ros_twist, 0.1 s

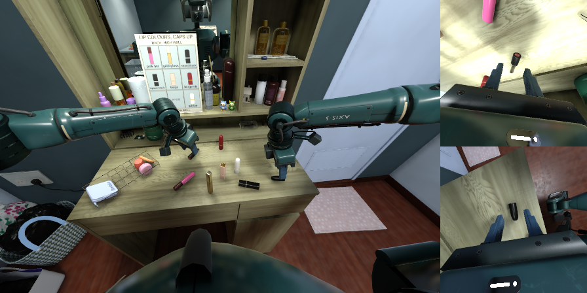R 409 -252 820, -4 -25 -97, -99 14 1, 43. L 553 58 819, 30 -17 -94, 60 80 4, 43. Base. Head -7 41. Camera 113 -10 1208, 75 -9 -66, -12 -99 0

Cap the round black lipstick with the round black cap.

right_twist: {linear: {x: 0.002, y: -0.002, z: -0.078}, angular: {x: -0.04, y: 0.01, z: -0.09}}
right_gripper: {position: 0.037}
left_twist: {linear: {x: 0.023, y: 0.000, z: -0.083}, angular: {x: -0.01, y: -0.04, z: -0.04}}
left_gripper: {position: 0.035}
cmd_vel: {linear: {x: 0.000, y: 0.000}, angular: {z: 0.00}}
head: {pan: 0.00, tilt: 0.00}
